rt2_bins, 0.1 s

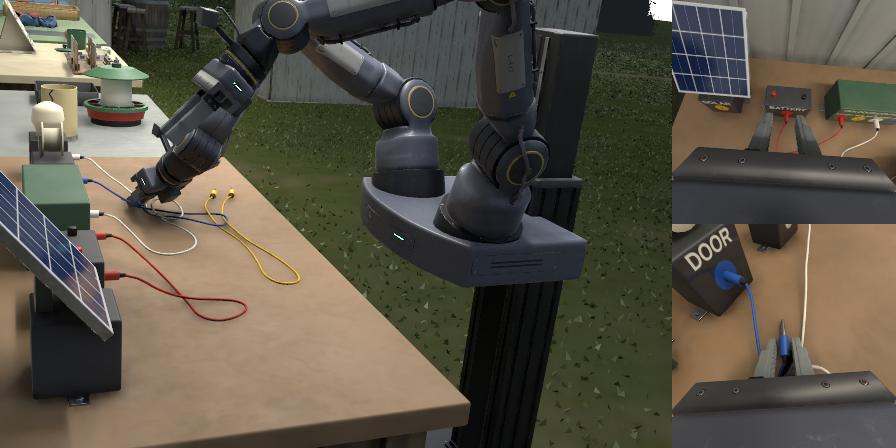R 621 -276 17, 40 -65 -64, -85 -53 0, 20. L 647 217 268, 71 0 -71, 0 -100 0, 30. Base. Camera 858 1315 502, -38 -87 -30, -92 37 9

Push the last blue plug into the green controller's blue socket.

0 128 128 128 128 128 128 208 128 128 128 128 128 128 187 128 128 128
